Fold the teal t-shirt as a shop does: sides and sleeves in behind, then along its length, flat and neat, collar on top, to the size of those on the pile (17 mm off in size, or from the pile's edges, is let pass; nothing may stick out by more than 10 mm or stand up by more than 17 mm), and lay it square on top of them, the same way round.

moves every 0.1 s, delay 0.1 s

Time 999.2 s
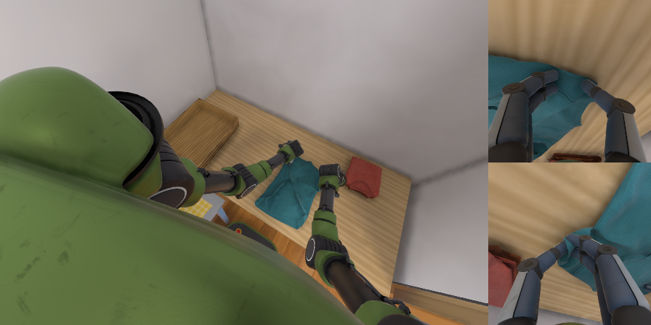C563 R616723324505600505400504507000t500491646i512505646m488505647e565652244 L573728372507600501540496592035t500526646i512475647m488475647e498645304

R502503497499503500500 Lt500500499
R503504496499503500500
R504505495499504500500
R504505494500504500500
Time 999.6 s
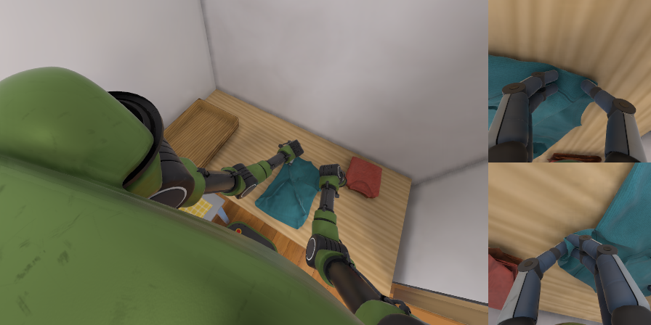C563 R617724324505600504401504509000t500491646i512505646m488505647e566651244 L573728372507600501540496592034t500526645i512475647m488475647e498645304

R504505494500504500500 Lm500500499
R504505494500504500500
R503504495 Lt500500501
R502502497500502499500
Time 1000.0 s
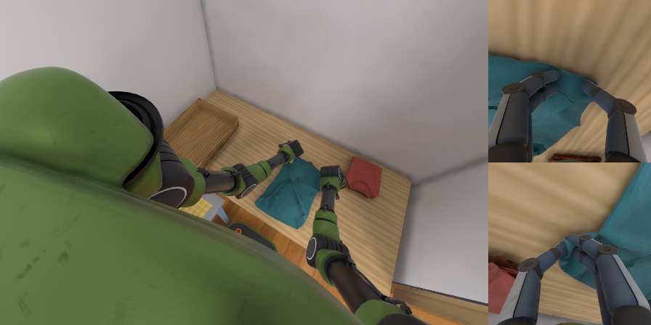C563 R619727322505600504401504514000t500491646i512505647m488505647e566651244 L573728372507600501540496592034t500526645i512475647m488475646e498645304

Lt500498500i500502500m500501500
Lt500495499i500505499m500504500
Lt500496499i500504499m500503500
Lt500498499i500503500
